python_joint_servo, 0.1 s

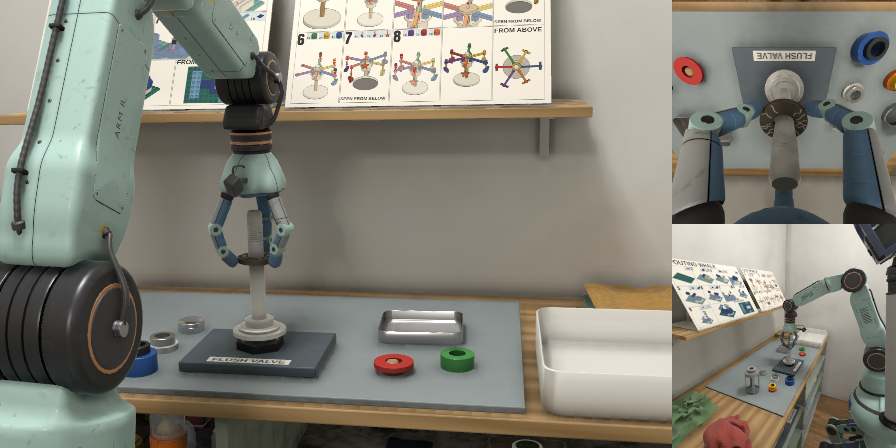R joints 0 8 101 0 60 -66, 438 2 168, 0 0 -100, 41 91 0, 54, tips 0 -36 147, 30 17 147, -29 17 146. Torso joints 171. Base. Camera -663 -463 450, 94 29 -20, 29 -96 -3
arm.servo_j([-0.005, 0.139, 1.760, -0.002, 1.050, -1.144])
arm.gripper.move(0.054)
arm.move_thumb(0.000, -0.036, 0.147)
arm.move_index(0.030, 0.017, 0.147)
arm.move_middle(-0.029, 0.017, 0.146)
torso.move(0.171)
base.move(0.000, 0.000, 0.000)

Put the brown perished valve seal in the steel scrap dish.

arm.gripper.move(0.035)
arm.move_thumb(0.000, -0.010, 0.137)
arm.move_index(0.001, 0.001, 0.133)
arm.move_middle(-0.002, 0.001, 0.132)
